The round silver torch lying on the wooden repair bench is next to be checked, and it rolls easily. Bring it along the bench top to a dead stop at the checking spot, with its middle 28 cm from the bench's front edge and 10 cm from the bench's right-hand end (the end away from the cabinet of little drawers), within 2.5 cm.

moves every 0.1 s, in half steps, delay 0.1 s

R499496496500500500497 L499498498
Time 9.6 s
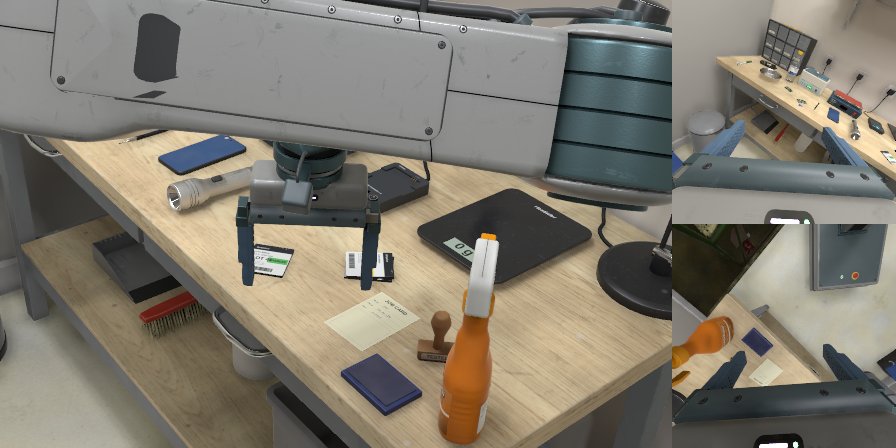C533 R496640443500600500400500502110e540554370 L319635534545532584589475462110e292639400

R498496500500498498500
R497496505503494497494
R494498517503488495500
R491500529506480491497 L499496498
R485502544507472487500
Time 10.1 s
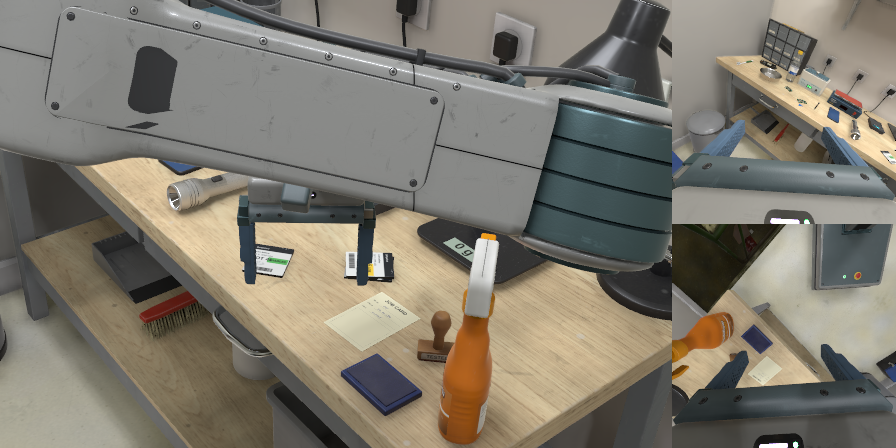C533 R496640445502600501400502498101e539563368 L319635534545532584589475462110e292639400

R479502557511464482497
R475500568511460480500
R471500573512456478497
R471498575511456480500
R471498573509454480497
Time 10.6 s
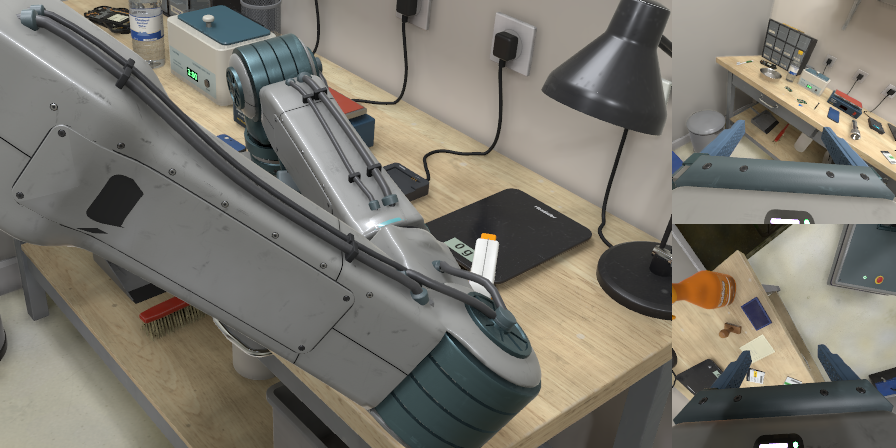C533 R492640457511599510405514473095e522602369 L319635534545532584589475462110e292639400

R471498573509454480500
R469498575508454477497
R466496576508454477500 L499498498
R466494578506456477497
R466492578504456476500
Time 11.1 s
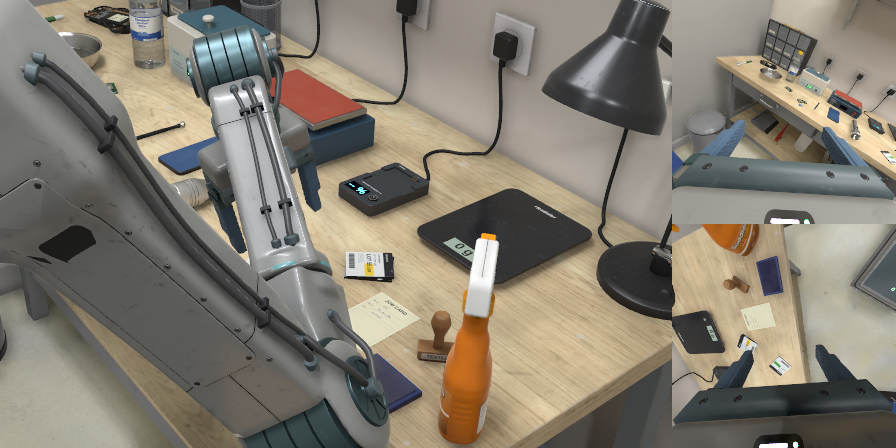C533 R487641472520596520420528447086e499625381 L319635534545532584589475462110e292639400

R464492577502454476497
R462492577500454477500
R461490579498454477496
R459490578498456477500
R459488580496456476497
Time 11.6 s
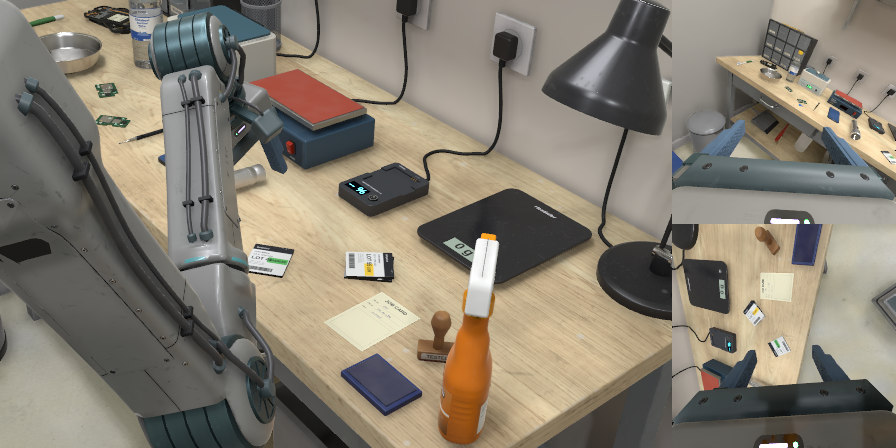C533 R479639488527592528445539426079e477635395 L319635534545532584589475462110e292639400

R457488580494456476500
R457486580494456476497
R457486580492456475500
R455484579492456475500
R455484579490456473500
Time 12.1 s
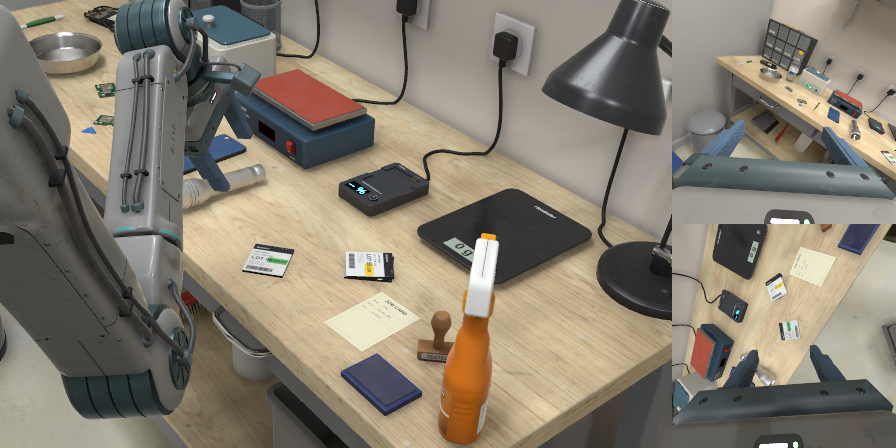C533 R471638504533589533476541412073e457637408 L319635534545532584589475462110e292639400

R453484581490456473500
R453484581490458473500
R453482581488458474500
R453482581488460474500
R453482581488460474500
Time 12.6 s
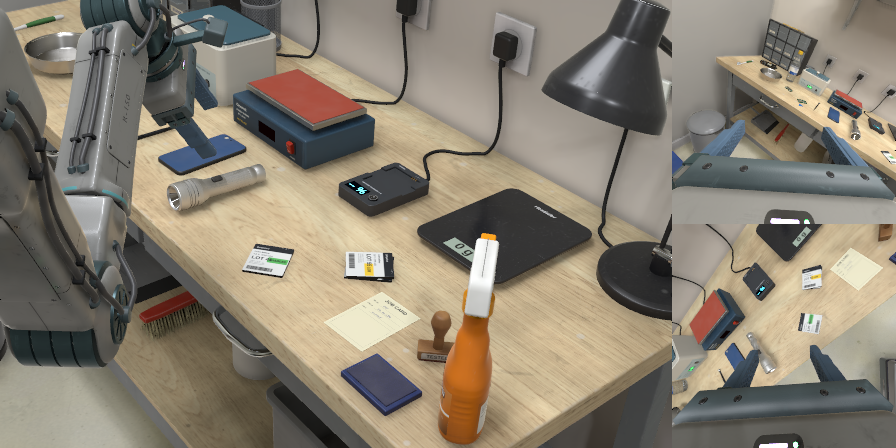C533 R462635521538585537510536407073e441633420 L319635534545532584589475462110e292639400

R453482579488460472500
R453482579487460472500
R453482579487460472500
R451482580487460472500
R454482575486462474500
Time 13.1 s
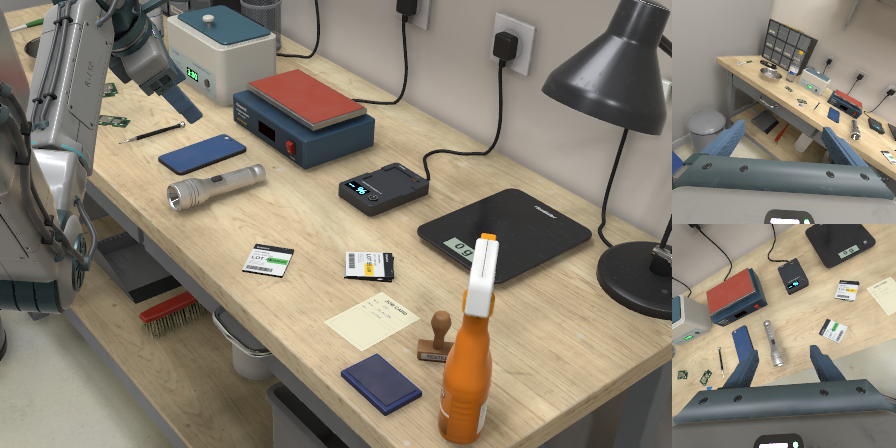C533 R453632537544581540541522411073e430626431 L319635534545532584589475462110e292639399

R458482568487466476500
R466486553490472481500
R476488539493480486500
R486492523496486493500
hold
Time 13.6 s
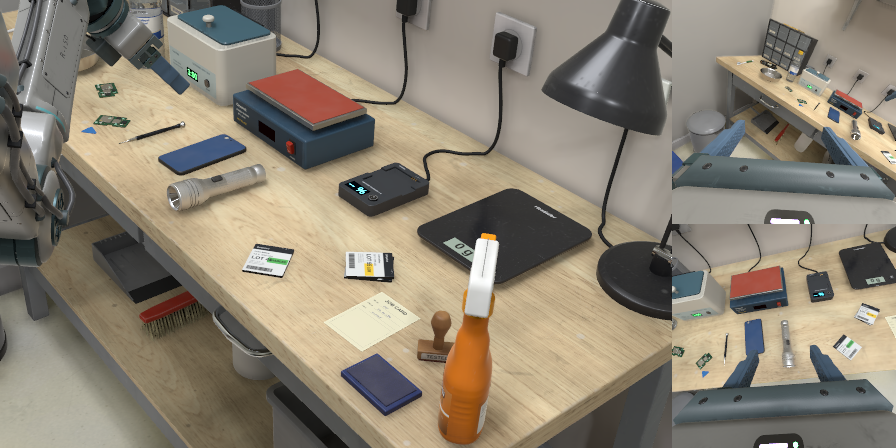C533 R445630549547577543560508420073e423618440 L319635534545532584589475462110e292639399

hold
hold
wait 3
R503496495
hold
hold
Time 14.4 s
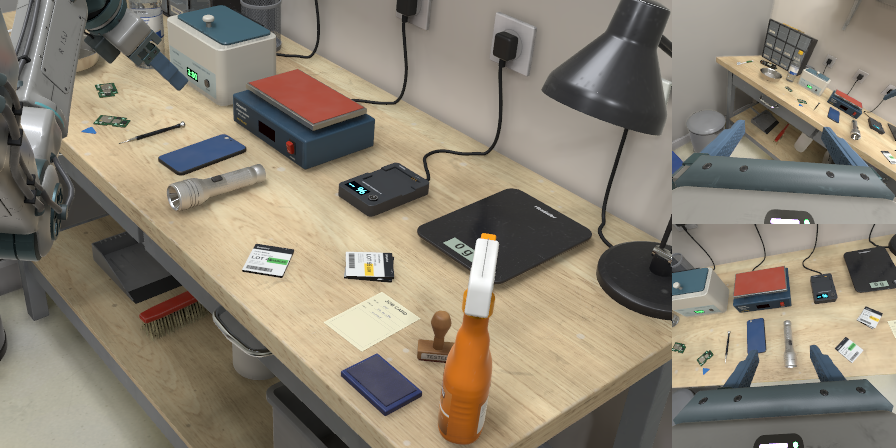C533 R445629550546577544562507422073e423617441 L319635534545532584589475462110e292639399

hold
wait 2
R500504498e500504502 L500504498e501506502
R500516498e500516502 L500516498e501518502
R500532498e500532502 L500532498e501534502
R500546498e500546502 L500546498e503546503
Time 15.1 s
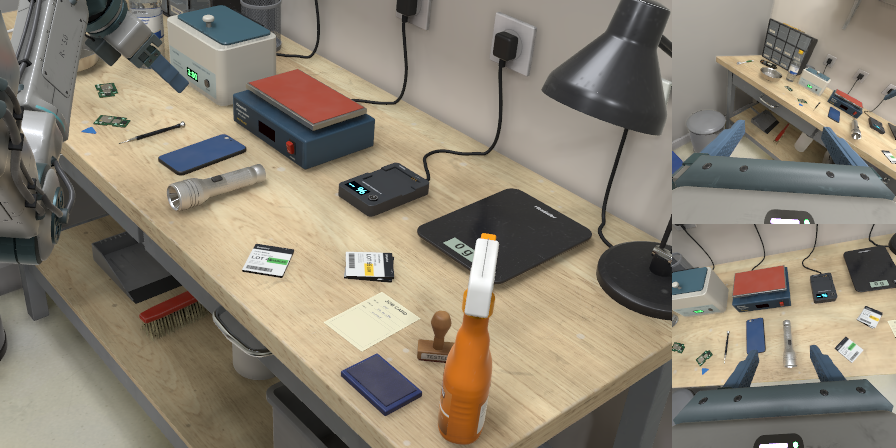C533 R445631550546577544562507422073e423618440 L319637534545532584589475462110e292639399

R502560499e500554500 L502560499e504554501
R502562499e500556500 L502562499e504556501
R502560499e500556500 L502560499e504556501
R500556498e500554502 L501554496e501556502
R500554498e500554502 L501554496e501556502
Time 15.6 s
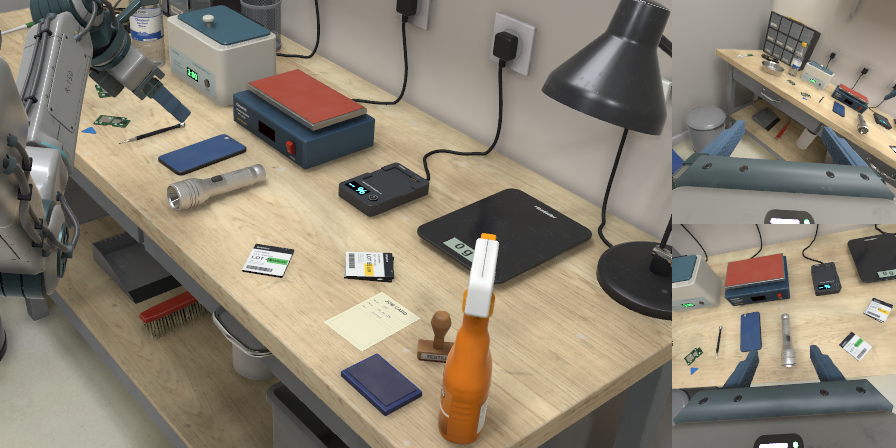C533 R445643550546577543562507422073e423629440 L319649534545532584589475462110e292649399

R500554498e500554502 L500554498e501556502
R500554498e500554502 L500554498e501556502
R500552498e500554502 L500552498e501556504
R502552499e500554502 L502550499e501556504
R503554497e500556502 L502554499e501556502
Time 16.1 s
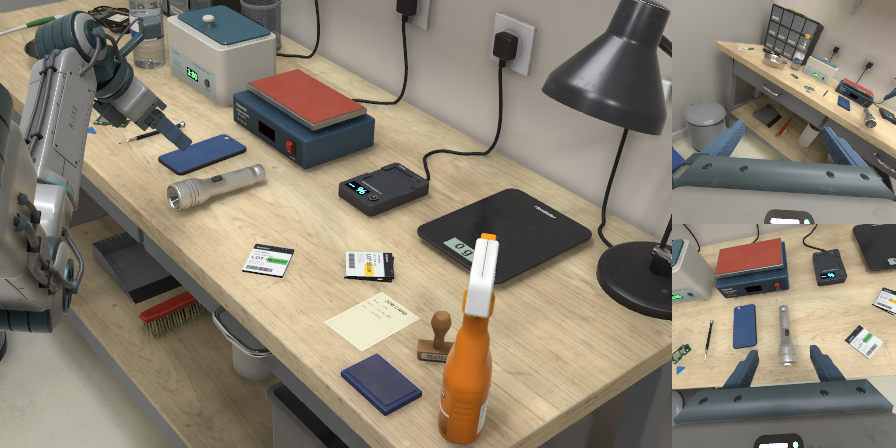C533 R445654550546577544562507422073e423640440 L319660534545532584589475462110e292661399

R503552497e500554502 L500552498e501556504
R500554498e500554502 L500554498e501556502
R500552498e500554502 L500552498e501556502
R500554498e500554502 L500554498e501556502
R500550498e499554504 L500550498e501556504
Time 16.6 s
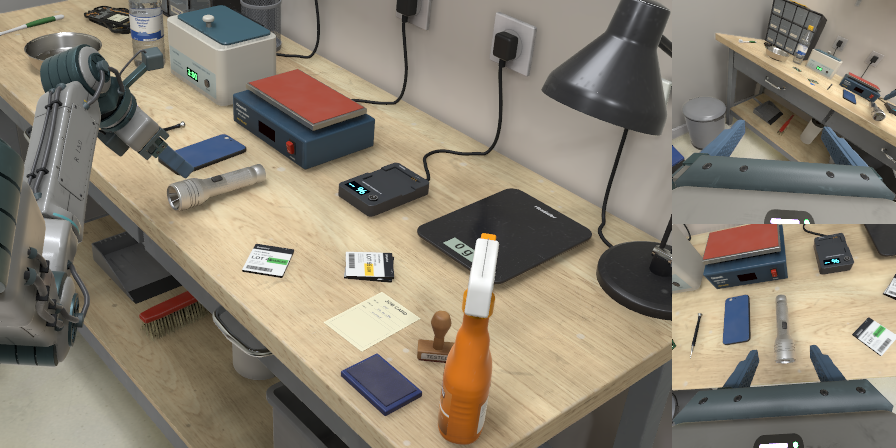C533 R445665550546577544562507422073e423651440 L319671534545532584589475462110e292672399

R500540498e499552506 L502540499e499556506
R500526498e499536506 L502524499e500540506
hold
hold
hold
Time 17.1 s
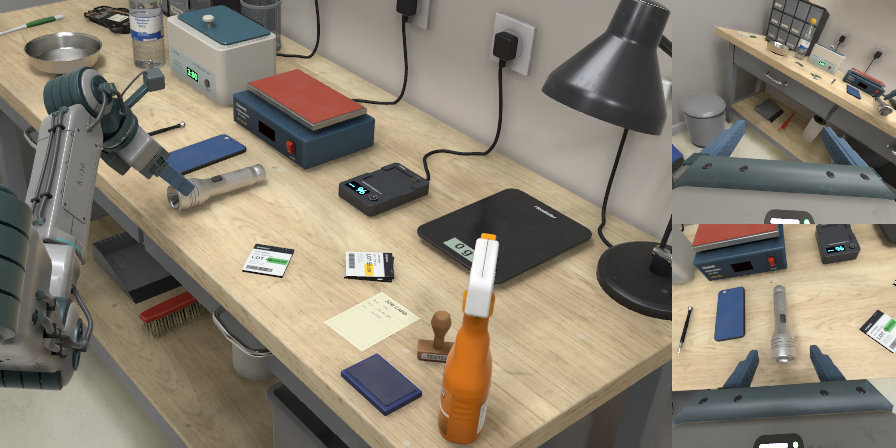C533 R445672550546577544562507422073e423660441 L319678534545532584589475462110e292681400

hold
R504508501500500500496
R506516508
R511532515501500502500 L500498498
R515546520
